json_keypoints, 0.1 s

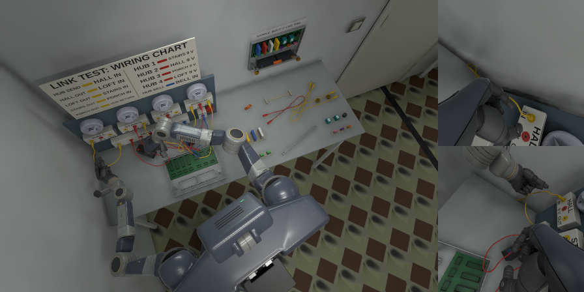R 597 65 218, -7 -16 -98, 41 89 -18, 13, tips 17 27 106, 18 67 107, 7 43 74, -10 40 66, -21 39 60. L 733 332 209, 95 -24 19, -30 -62 73, 16, tips 15 -25 125, 15 -69 125, 6 -44 74, -10 -40 66, -22 -39 60. Base. Camera 38 51 1474, 31 -18 -93, -57 -82 -3
{"right": {"points": [605.5, 84.2, 336.4, 589.6, 50.1, 221.2, 603.4, 80.0, 215.3], "thumb": [17.2, 26.8, 106.3], "index": [17.7, 67.0, 107.3], "middle": [6.6, 43.4, 73.8], "ring": [-9.9, 40.0, 65.9], "little": [-21.2, 39.3, 59.7]}, "left": {"points": [618.4, 360.9, 186.3, 727.1, 321.1, 222.6, 738.1, 343.6, 196.2], "thumb": [15.0, -25.1, 124.7], "index": [15.2, -69.3, 125.3], "middle": [6.5, -43.7, 73.9], "ring": [-10.2, -40.1, 65.8], "little": [-21.6, -39.0, 59.8]}, "base": [0.0, 0.0, 0.000]}

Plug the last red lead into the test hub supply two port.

{"right": {"points": [605.7, 83.9, 336.3, 589.8, 49.8, 221.2, 603.6, 79.7, 215.3], "thumb": [17.1, 26.2, 105.9], "index": [17.7, 66.7, 107.4], "middle": [6.6, 43.4, 73.9], "ring": [-9.9, 40.0, 66.1], "little": [-21.6, 39.3, 59.1]}, "left": {"points": [577.0, 357.9, 194.0, 688.3, 328.6, 232.5, 697.6, 346.4, 202.2], "thumb": [15.3, -24.4, 124.2], "index": [15.1, -68.6, 125.2], "middle": [6.4, -43.7, 74.0], "ring": [-10.2, -40.1, 65.7], "little": [-21.3, -38.9, 59.9]}, "base": [-0.1, 0.0, 0.000]}
